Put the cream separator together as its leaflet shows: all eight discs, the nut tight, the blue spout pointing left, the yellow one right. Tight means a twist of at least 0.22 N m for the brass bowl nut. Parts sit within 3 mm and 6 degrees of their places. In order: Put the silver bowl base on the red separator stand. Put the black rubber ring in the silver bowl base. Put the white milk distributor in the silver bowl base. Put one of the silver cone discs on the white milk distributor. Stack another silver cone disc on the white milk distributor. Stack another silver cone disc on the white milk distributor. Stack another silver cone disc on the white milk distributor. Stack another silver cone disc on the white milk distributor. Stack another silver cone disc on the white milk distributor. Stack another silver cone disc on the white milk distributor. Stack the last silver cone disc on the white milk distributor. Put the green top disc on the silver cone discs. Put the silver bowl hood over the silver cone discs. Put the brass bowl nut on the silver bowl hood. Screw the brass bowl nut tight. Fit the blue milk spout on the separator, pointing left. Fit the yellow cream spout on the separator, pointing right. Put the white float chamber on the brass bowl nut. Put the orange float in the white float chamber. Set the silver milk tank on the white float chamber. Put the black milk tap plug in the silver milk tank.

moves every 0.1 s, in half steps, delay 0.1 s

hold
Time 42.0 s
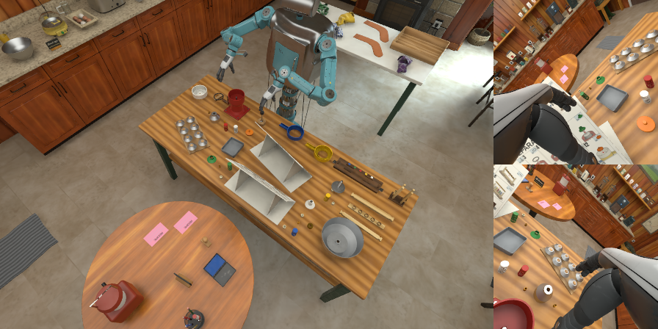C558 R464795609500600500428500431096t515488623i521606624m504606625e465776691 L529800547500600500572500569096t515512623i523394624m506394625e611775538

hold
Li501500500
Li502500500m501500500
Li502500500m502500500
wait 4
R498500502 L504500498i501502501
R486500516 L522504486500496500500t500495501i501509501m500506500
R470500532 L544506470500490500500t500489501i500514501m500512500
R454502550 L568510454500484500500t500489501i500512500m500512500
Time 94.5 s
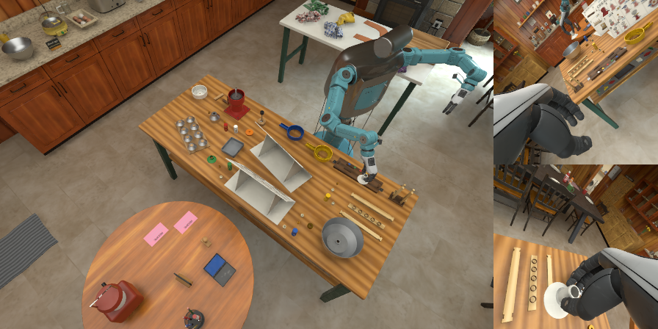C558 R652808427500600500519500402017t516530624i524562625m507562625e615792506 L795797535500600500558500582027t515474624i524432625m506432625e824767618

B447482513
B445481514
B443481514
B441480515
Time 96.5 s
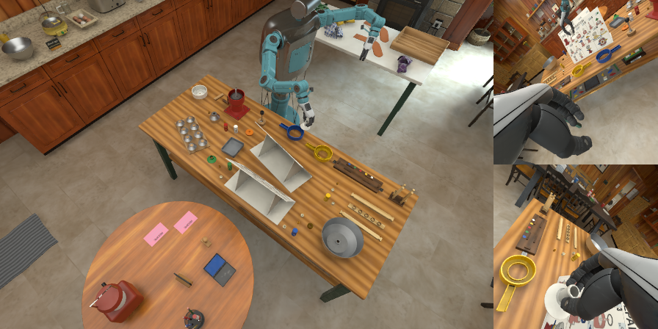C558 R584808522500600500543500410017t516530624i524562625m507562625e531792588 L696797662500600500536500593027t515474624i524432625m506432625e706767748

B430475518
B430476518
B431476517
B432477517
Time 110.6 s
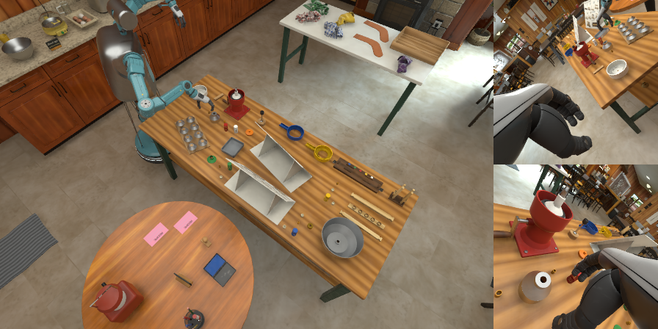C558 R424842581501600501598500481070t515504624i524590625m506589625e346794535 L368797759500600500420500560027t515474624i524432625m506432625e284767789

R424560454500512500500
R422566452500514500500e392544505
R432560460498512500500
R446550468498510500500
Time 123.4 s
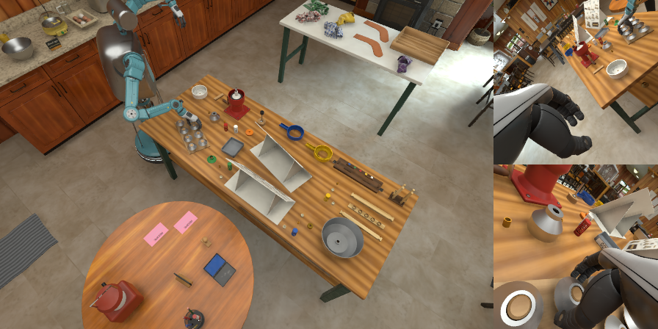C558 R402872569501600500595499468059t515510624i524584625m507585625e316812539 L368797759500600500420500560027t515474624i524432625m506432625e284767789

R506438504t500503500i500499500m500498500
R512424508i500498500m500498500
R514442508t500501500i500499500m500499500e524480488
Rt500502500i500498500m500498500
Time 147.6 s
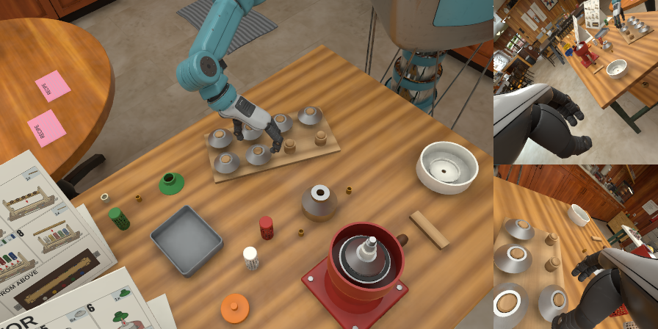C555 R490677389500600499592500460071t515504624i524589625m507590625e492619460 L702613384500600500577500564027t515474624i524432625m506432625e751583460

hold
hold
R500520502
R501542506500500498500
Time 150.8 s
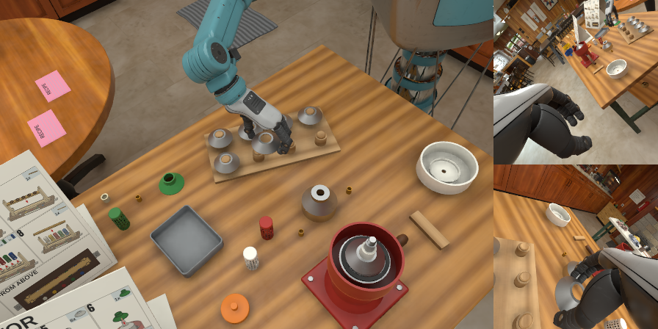C555 R497664378501600500584499446060t515509624i524583625m507585625e490614456 L702613384500600500577500564027t515474624i524432625m506432625e751583460

R550452416500530500500
R546456424500528500500
R537462432498526499500
R536464434498526499500e517514457
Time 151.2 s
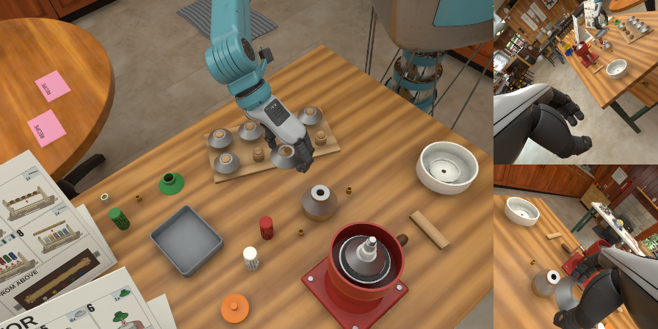C555 R507654361500600501571500430060t515509624i524583625m507585625e489604446 L702613384500600500577500564027t515474624i524432625m506432625e751583460

R542460426498528499500e531544439
R548454417500530500500
R551452412500532500500
R551450412498532500500
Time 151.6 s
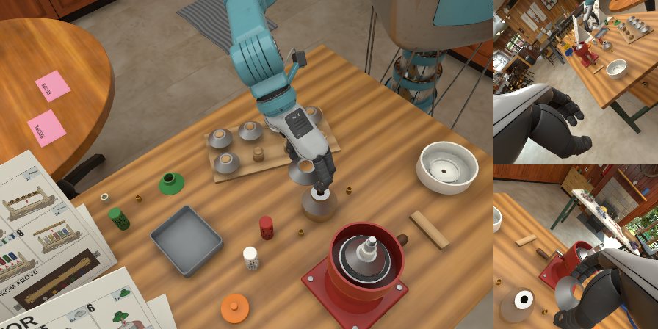C555 R515645345501600501556500417060t515509624i524583625m507585625e495609434 L702613384500600500577500564027t515474624i524432625m506432625e751583460

R551450412498532500500
R550454414499532502500
R548462417499530502500
R542472426498526500500
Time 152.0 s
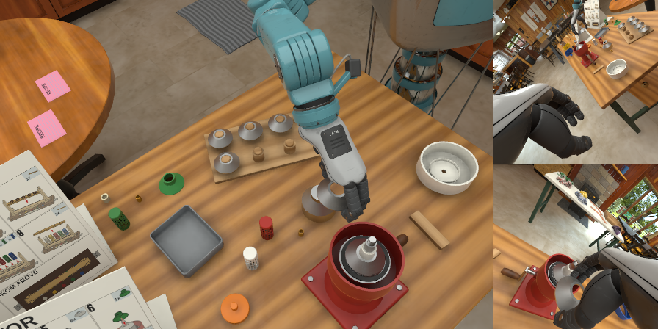C555 R526635327501600500535500406060t515509624i524583625m507585625e507610415 L702613384500600500577500564027t515474624i524432625m506432625e751583460

R530484446498520500500
R522496460498516500500
R522512462500514500500
R522526462500514500500
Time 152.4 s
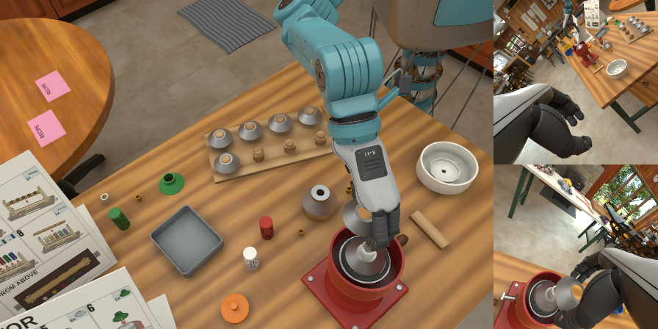C555 R533631315501600500520500402060t515509624i524583625m507585625e518608404 L702613384500600500577500564027t515474624i524432625m506432625e751583460

R513544476
R504548491
R498532500
hold
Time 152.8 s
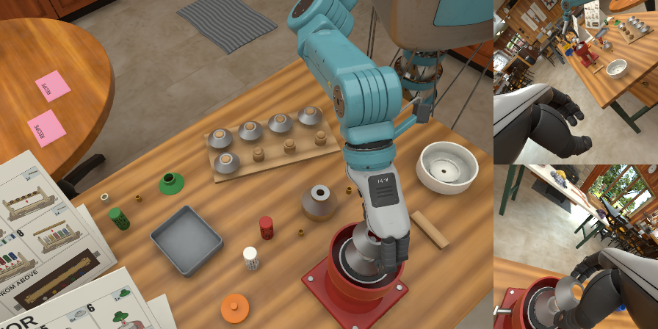C555 R536639309501600500513500401060t515509624i524583625m507585625e523609401 L702613384500600500577500564027t515474624i524432625m506432625e751583460

hold
R500502502
R500508502
R500518502
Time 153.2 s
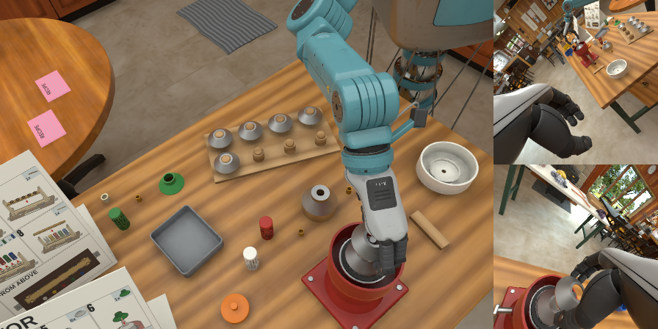C555 R536640309500600500514500401060t515509624i524583625m507585625e523610402 L702613384500600500577500564027t515474624i524432625m506432625e751583460

R500526502
R500534500
R500536500
R500528500
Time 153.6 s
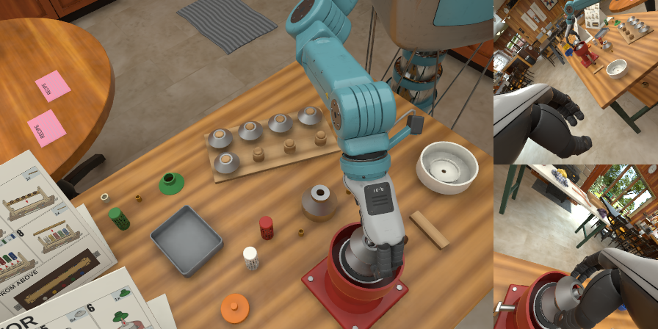C555 R536645310501600500514500401060t515509624i524583625m507585625e523613403 L702613384500600500577500564027t515474624i524432625m506432625e751583460

R500518500
R500514500
R500516500
R500520500
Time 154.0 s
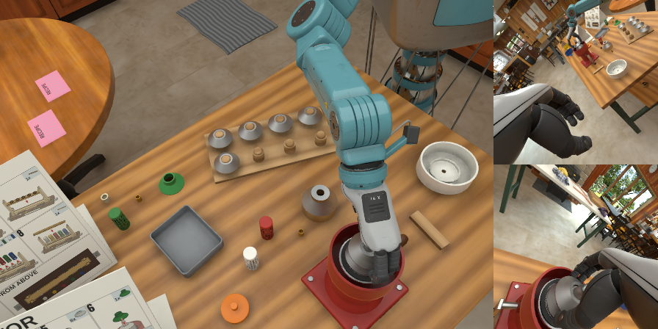C555 R536650310501600500514500401060t515509624i524583625m507585625e523614404 L702613384500600500577500564027t515474624i524432625m506432625e751583460

R500524500t499503500i500499500m500498500
R500520500t500502500i500498500m500498500
R500514500
R500506500t500499500i500501500m500501500
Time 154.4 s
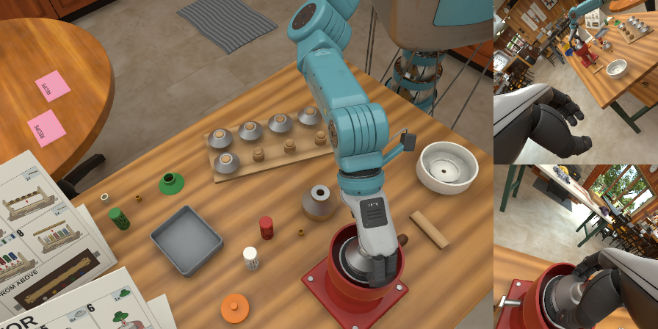C555 R536655310501600500514500401056t515512624i524583625m507583625e524616404 L702613384500600500577500564027t515474624i524432625m506432625e751583460

Rt500496500i500505500m500504500
Rt500493500i500507500m500506500
R500502500m500505500
hold
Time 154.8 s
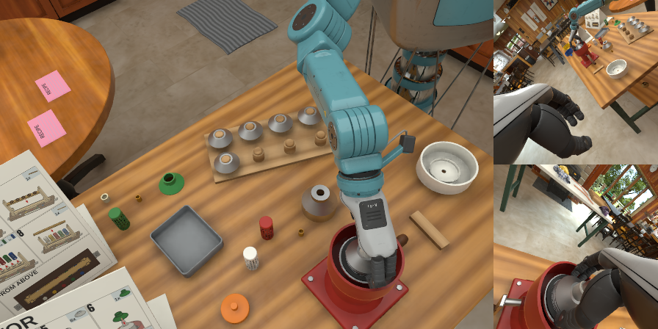C555 R536655310500600500514500401063t515508624i524586626m507586625e524616404 L702613384500600500577500564027t515474624i524432625m506432625e751583460

hold
Rm500501500
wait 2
R500468500500510500500i500501500m500501500
R500436500500520500500
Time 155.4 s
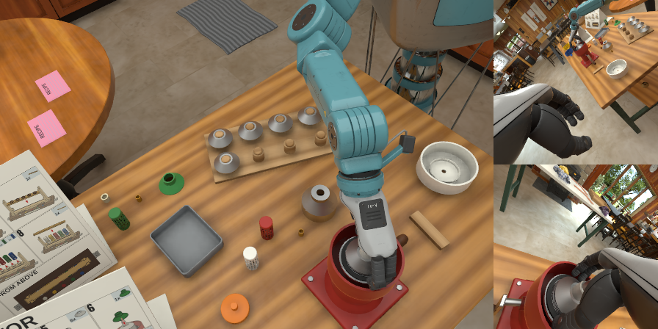C555 R536655310501600500514500401070t515504624i524589625m507589625e524617404 L702613384500600500577500564027t515474624i524432625m506432625e751583460

R500408500500526500500
R499402502500528502500
R489416513500528502500
R479446525500524500500
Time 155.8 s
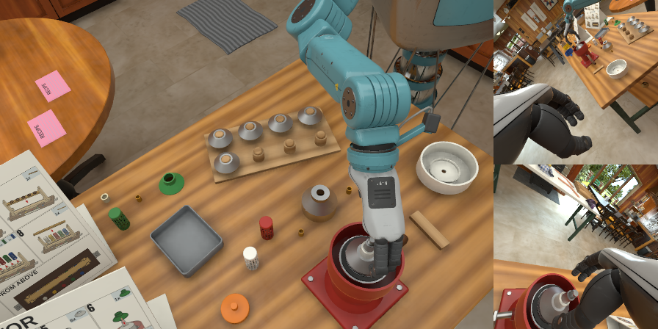C555 R536638310500600500496500400070t515504624i524590626m507590625e523611402 L702613384500600500577500564027t515474624i524432625m506432625e751583460

R472478531500518500500
R470500532502514500500e467502524
R462516542502516500500
R451526555502520500500
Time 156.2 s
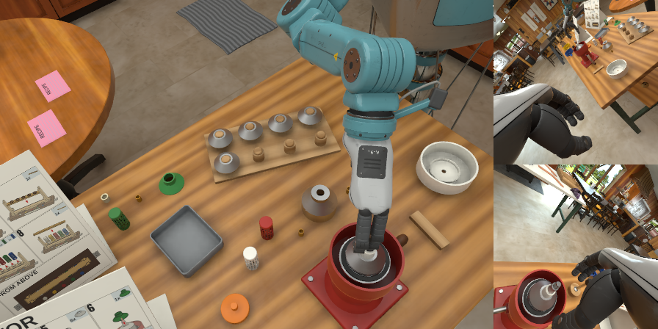C555 R531632316500600500482500402070t515504624i524590626m507590625e518610405 L702613384500600500577500564027t515474624i524432625m506432625e751583460

R441536565500526500500
R435544573500530500500
R431548576500532500500
R429548576502532500500
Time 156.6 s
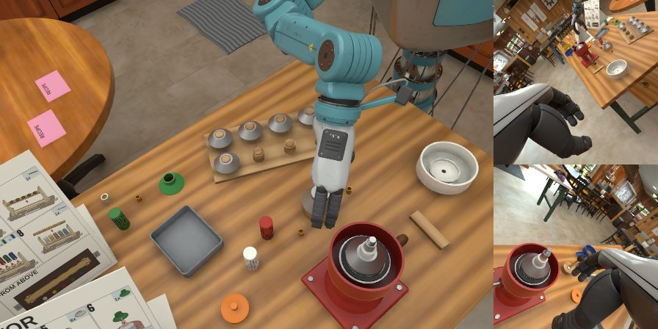C555 R519639329500600499464499407070t515504624i524590626m507590625e506613418 L702613384500600500577500564027t515474624i524432625m506432625e751583460

R431548576502532500500
R431550576502534500500
R431550576500534500500e452440569
R432548577500532500500
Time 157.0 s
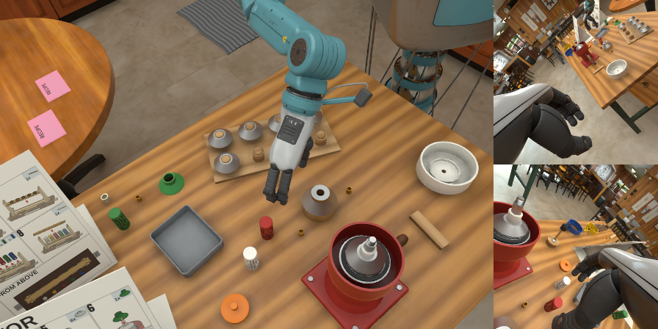C555 R505649345500600500443500418070t515504624i524590626m507590625e494610435 L702613384500600500577500564027t515474624i524432625m506432625e751583460

R432548577502532500500
R433548575502532500500
R433548575500532500500
R431548576500534500500
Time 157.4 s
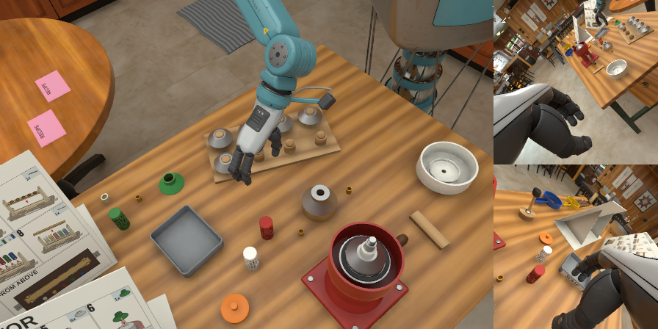C555 R491660361500600500426500433070t515504624i524590626m507590625e488587444 L702613384500600500577500564027t515474624i524432625m506432625e751583460

R431552576500534498500
R433554573500532498500
R441552565502530500500
R455546552502524501500
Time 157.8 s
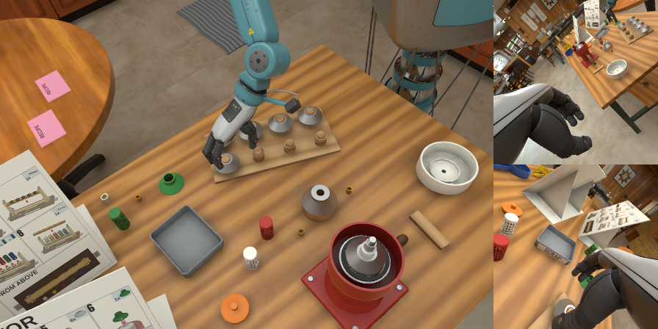C555 R477671377501600499412500453070t515504624i524590626m507590625e489575445 L702613384500600500577500564027t515474624i524432625m506432625e751583460

R474530531500514502500
hold
hold
hold
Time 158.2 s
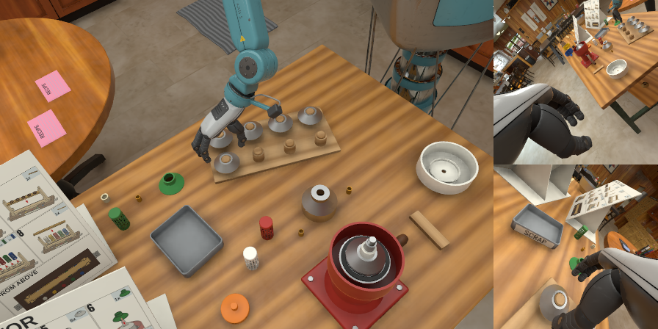C555 R470677384500600499407500463070t515504624i524590626m507590625e488577445 L702613384500600500577500564027t515474624i524432625m506432625e751583460

R501520498
R501540496500500502500
R501552496
R501550496
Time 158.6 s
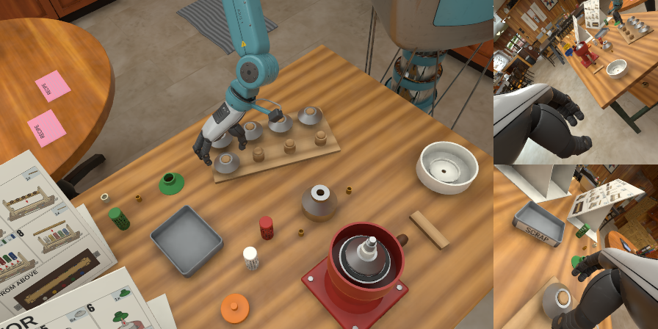C555 R470681384499600500407499463070t515504624i524590626m507590625e488582445 L702613384500600500577500564027t515474624i524432625m506432625e751583460

R502538500
R500524500
hold
hold
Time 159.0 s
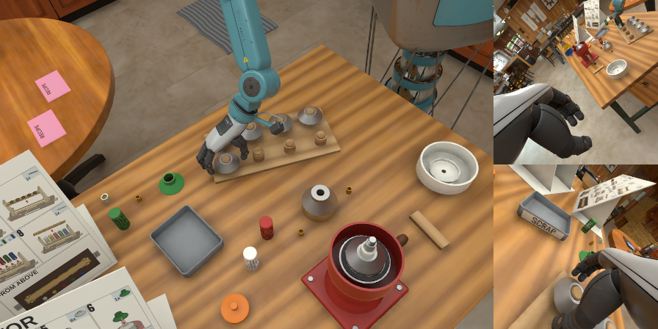C555 R470689383499600500407499463070t515504624i524590626m507590625e487591445 L702613384500600500577500564027t515474624i524432625m506432625e751583460

hold
Rt500505500i500495500m500495500
hold
Rt500505500m500495500
Rt500501500i499500500m500499500
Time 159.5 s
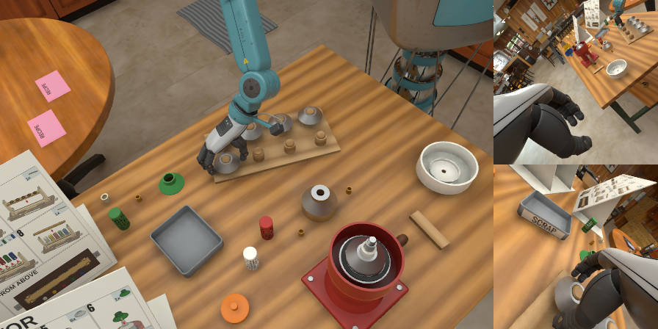C555 R470689383499600500407499463064t515507624i524586625m507586625e487591445 L702613384500600500577500564027t515474624i524432625m506432625e751583460

Rt500501500
Ri500499500
Ri501499500m500499500
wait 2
Rt500502500
R500496500i500499500m500498500
R502478500t500503500
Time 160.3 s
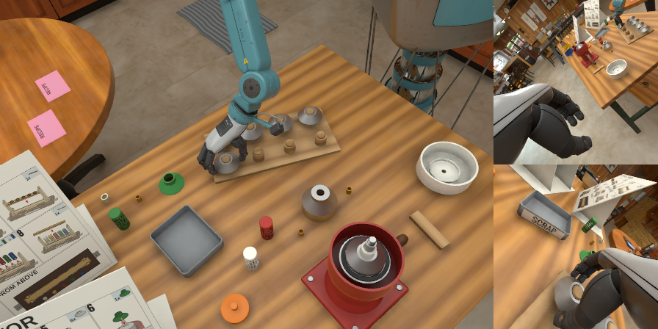C555 R470689383499600500407499463061t515509624i524585626m507585625e487591445 L702613384500600500577500564027t515474624i524432625m506432625e751583460

R502458500
R503434495
R508422490500498500500
R513436485500494500500m500498500
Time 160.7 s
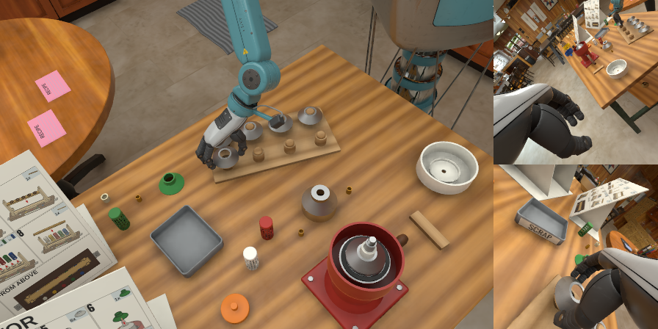C555 R471681383499600500407499463060t515509624i524584626m507585625e488583445 L702613384500600500577500564027t515474624i524432625m506432625e751583460

R520458479500492500500
R534464461500488500500
R550458443500484500500
R562456432502480500500
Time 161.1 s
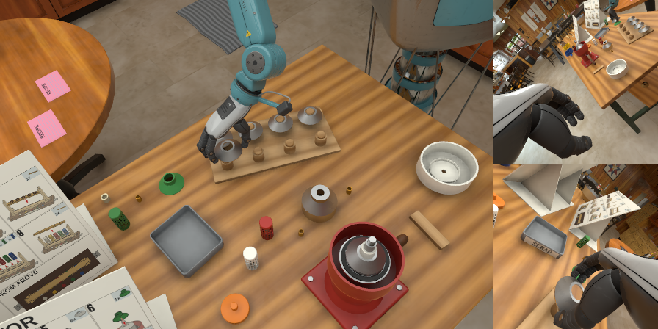C555 R475670378498600499409498458060t515509624i524584626m507585625e488576445 L702613384500600500577500564027t515474624i524432625m506432625e751583460

R567454427502476500500
R566454423500476500500
R566454423500476498500
R567456425500476498500
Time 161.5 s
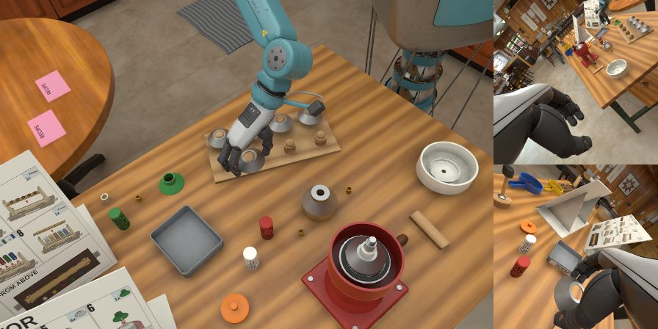C555 R489660363499600500417499444060t515509624i524584626m507585625e488591444 L702613384500600500577500564027t515474624i524432625m506432625e751583460

R568454423500476500500
R570454420500476502500
R572454422500476500500
R570454422498476500500
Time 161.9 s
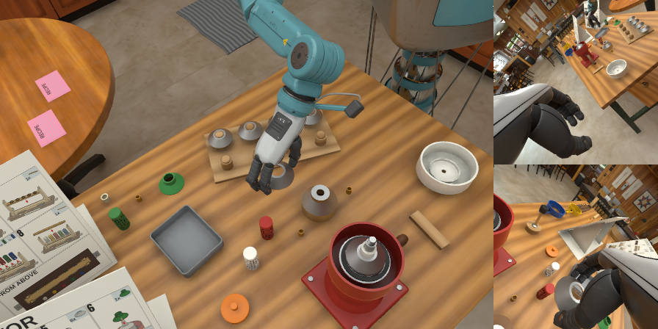C555 R503650346499600500428500430060t515509624i524584626m507585625e496612432 L702613384500600500577500564027t515474624i524432625m506432625e751583460

R568454423498476500500
R568454423500476500500
R569456424500476500500
R565460427498476500500
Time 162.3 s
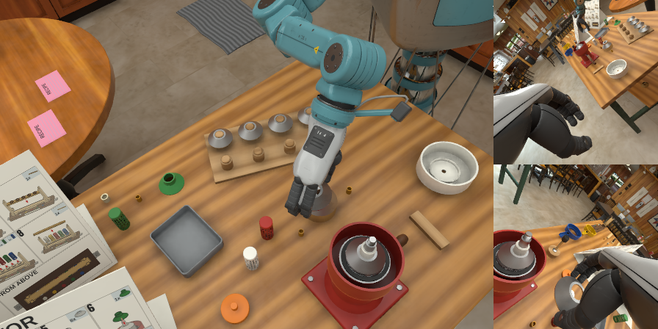C555 R517641330500600501441500419060t515509624i524584626m507585625e509615416 L702613384500600500577500564027t515474624i524432625m506432625e751583460

R560466433498478500500
R545476448498484499500
R535486463498488499500
R531498464500490500500
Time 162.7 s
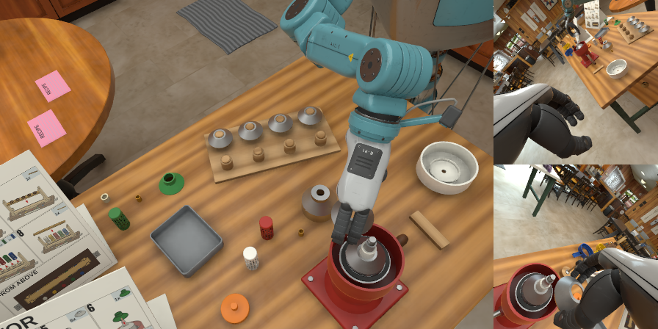C555 R530634316500600500455500411060t515509624i524584626m507585625e521611403 L702613384500600500577500564027t515474624i524432625m506432625e751583460

R534510461500488500500
R524532472
R510544489498496500500
R500532500
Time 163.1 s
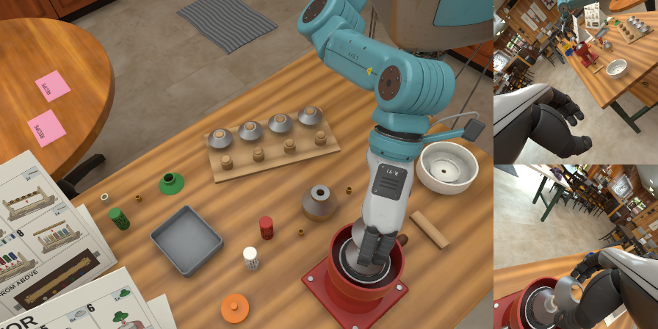C555 R536636309500600501461501408060t515509624i524584626m507585625e528610399 L703613384500600500577500564027t515474624i524432625m506432625e751583460

R500512500
hold
hold
hold
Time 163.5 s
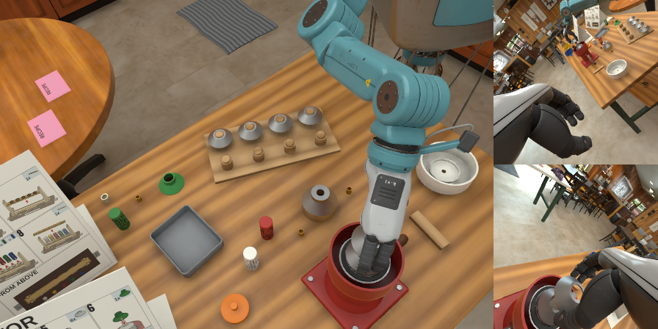C555 R536640309500600500462500408060t515509624i524584626m507585625e528612400 L702613384500600500577500564027t515474624i524432625m506432625e751583460

R499504502
R499508504
R499516502
R498526500
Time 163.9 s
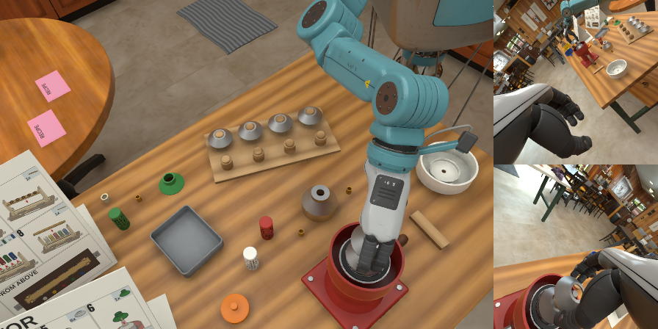C555 R536641309500600500462500408060t515509624i524584626m507585625e528612400 L702613384500600500577500564027t515474624i524432625m506432625e751583460

R500534500
R500536500e496508507
R500528500
R498518500
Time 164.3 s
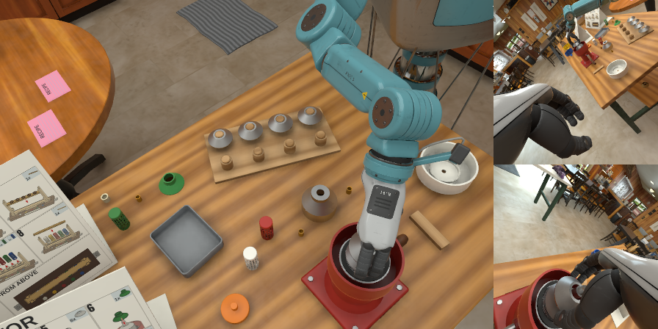C555 R536648309499600500462500408060t515509624i524584626m507585625e527615401 L702613384500600500577500564027t515474624i524432625m506432625e751583460

R500514500
R500516500
R500522500
R500524500t499502500
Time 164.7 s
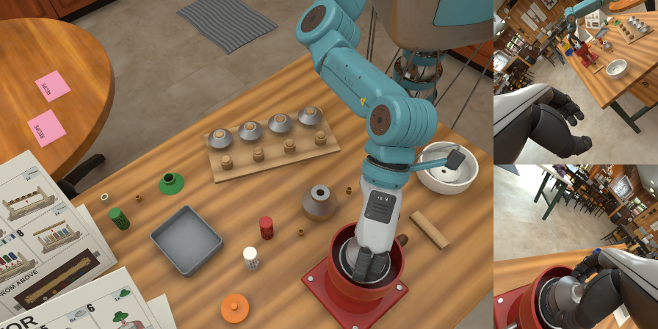C555 R536652309500600500462500408060t515509624i524584626m507585625e527616402 L702613384500600500577500564027t515474624i524432625m506432625e751583460

R500516500t500501500m500499500
Rt500499500i500501500m500501500
Rt500498500i500502500m500502500
Rt500498500i500503500m500502500
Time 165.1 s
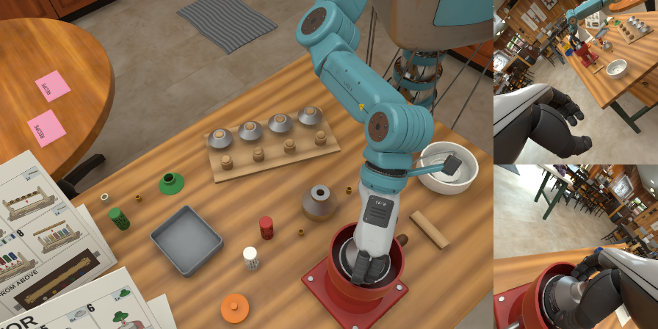C555 R536654309500600500462500408061t515509624i524584626m507586626e527617402 L702613384500600500577500564027t515474624i524432625m506432625e751583460

Rt500497500i500503500m500503500
Rt500497500i500503500m500503500
Rt500497500
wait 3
R500472500t500499500i500501500
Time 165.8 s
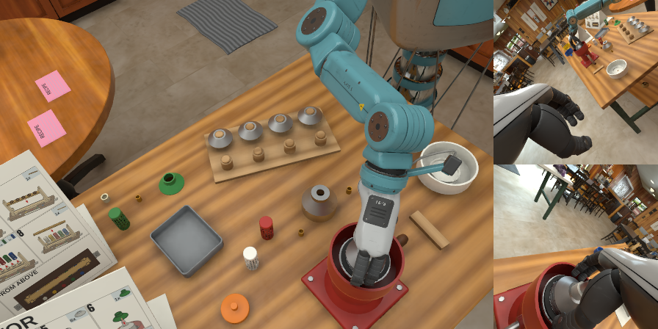C555 R536654309500600500462500408069t515505624i524589626m507589625e527617402 L702613384500600500577500564027t515474624i524432625m506432625e751583460

R500440500
R500410500500498500500
R499404504
R494422520500498500500
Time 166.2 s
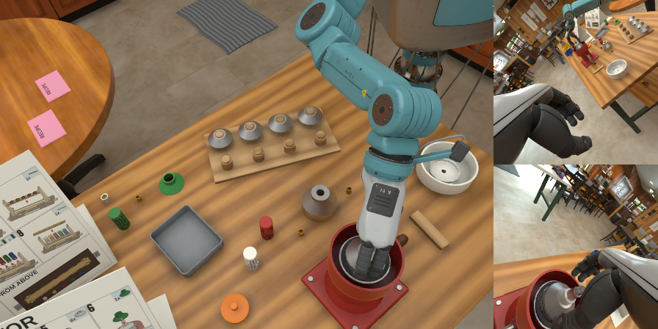C555 R536643309500600500462500407070t515504624i524589626m507589625e527613401 L702613384500600500577500564027t515474624i524432625m506432625e751583460

R490450535500498500500
R486480544502498500500
R486500544502498500500
R485514551
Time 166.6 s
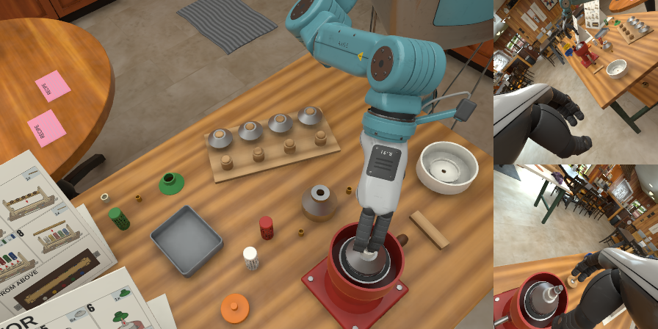C555 R534632315500600499463499407070t515504624i524589626m507589625e522611403 L702613384500600500577500564027t515474624i524432625m506432625e751583460

R481518560500498500500
R475528578e433514567
R470536591501498498500e423506584
R469542597501498498500e421494592
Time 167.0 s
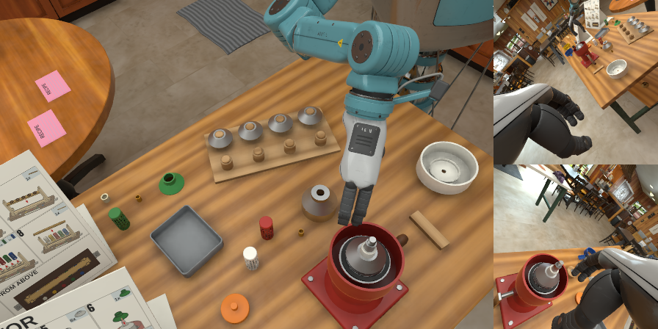C555 R530636328499600499465499406070t515504624i524589626m507589625e511614414 L702613384500600500577500564027t515474624i524432625m506432625e751583460

R469544596502498500500
R470544593502498500500
R469540589
R473536580500498500500
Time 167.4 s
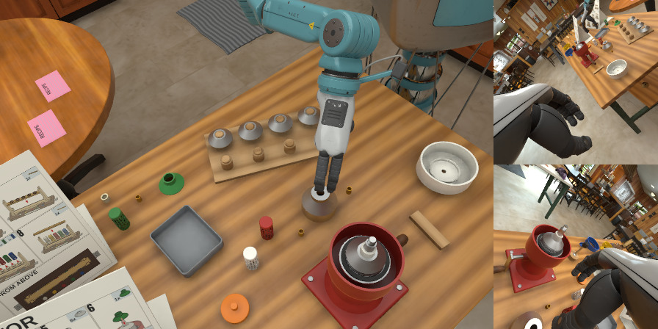C555 R524644348499600499466499406070t515504624i524589626m507589625e495610434 L702613384500600500577500564027t515474624i524432625m506432625e751583460

R483530568500496500500e473328543
R486528563e497338523
R476532573503498497500e511372522
R469540587e513404530
